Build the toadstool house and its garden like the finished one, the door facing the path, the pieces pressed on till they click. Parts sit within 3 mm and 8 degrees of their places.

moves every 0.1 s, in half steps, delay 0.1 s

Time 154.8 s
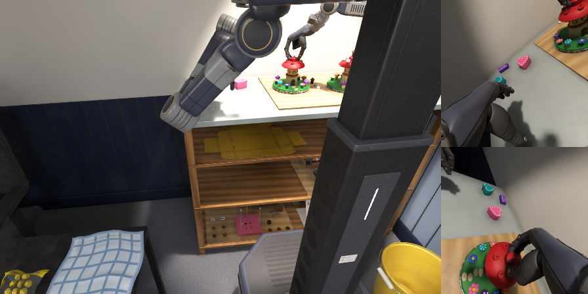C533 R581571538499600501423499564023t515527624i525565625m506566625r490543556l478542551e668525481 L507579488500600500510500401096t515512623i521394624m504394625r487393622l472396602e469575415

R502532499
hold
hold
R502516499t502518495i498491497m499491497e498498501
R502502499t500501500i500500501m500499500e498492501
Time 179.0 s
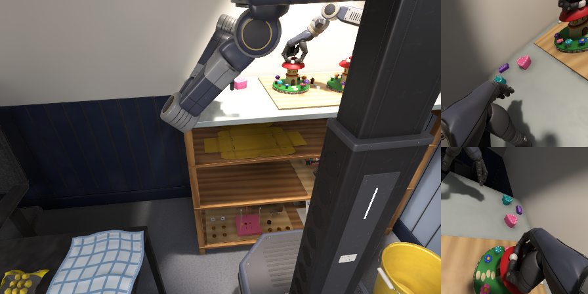C533 R578575531494600496410496544006t518532606i518561608m507545564r490541558l478541552e667540479 L507579489500600500510500401096t515512623i521394624m504394625r487393622l472396602e469575415

Rt500498500
Ri499503500m500499504r500500502l500499502
Rm500500506r500499504
Rm500500506l500499505
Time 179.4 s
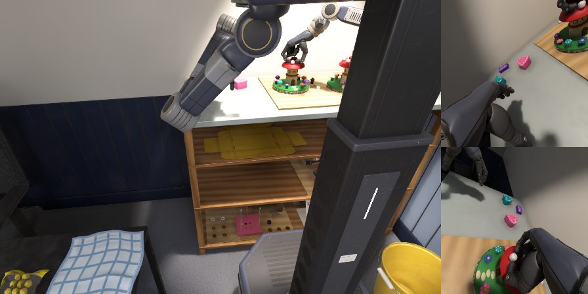C533 R578575531494600496410496544011t518528606i518564608m507544565r490541559l478541553e667540479 L507579489500600500510500401096t515512623i521394624m504394625r487393622l472396602e469575415

R501496497m499500506r500498503
R501492497502500496500r500500502l501499504
R501488497503500493500t499504500i500496500m500500503r500500504l501499503
R501488497505500492500t500505500i501495500m500500502
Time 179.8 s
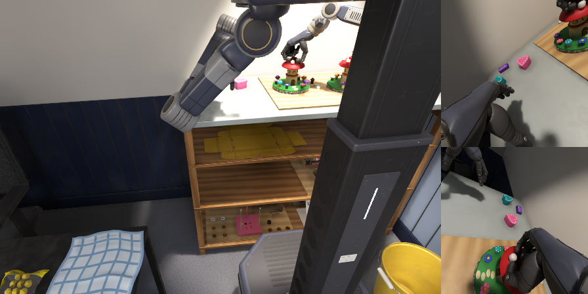C533 R578574531495600497410497544012t518528606i517566608m506544573r490539563l478540558e667540479 L507579489500600500510500401096t515512623i521394624m504394625r487393622l472396602e469575415

R499488498504500495500t500505500i501495500l500500501e495482508
R499490498502500496500i501495500e499482506
R502492499503500498500i501495500
Ri500495500
